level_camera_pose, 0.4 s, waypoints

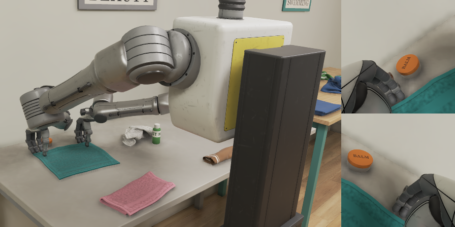R -330 650 1532, -4 100 -8, -65 4 76, 37, tips 14 25 134, 25 78 135, 6 78 135, -11 77 132. L -470 650 1414, 8 100 2, 69 -4 -72, 33, tips 15 -27 134, 25 -75 135, 7 -78 135, -11 -75 131. Base. Camera 667, 2 31 95, 100 -7 0
R417662633496600492435504576037t500500500i500500500m500500500r500500500 L383663604508600502569496428033t500500500i500500500m500500500r500500500 B500500500

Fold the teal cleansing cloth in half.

R418663632498600490435506576023t501514497i499493499m500497499r500495500 L383663603510600501569494428003t501480494i499512497m500507498r500504500
